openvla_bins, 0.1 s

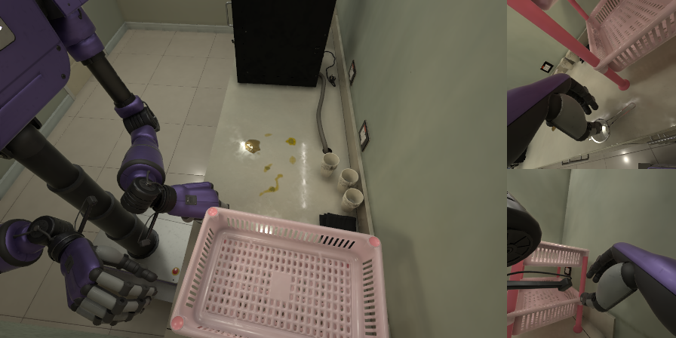R -300 326 705, 82 45 35, 30 18 -94, 50, tips 26 44 218, 37 120 220, 7 120 219, -22 121 213, -48 125 191. L -187 193 1017, -1 35 94, -100 9 -4, 38, tips 26 -50 218, 42 -114 219, 11 -114 219, -17 -70 116, -37 -69 104. Camera 1031, -1 -56 -83

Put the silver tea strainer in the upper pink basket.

125 140 140 126 135 134 75 128 128 128 128 128 128 128 128 128 128 128 128 128 128 128 123 136 126 128 126 124 57 128 128 128 128 128 128 128 128 128 128 128 128 128 128 128
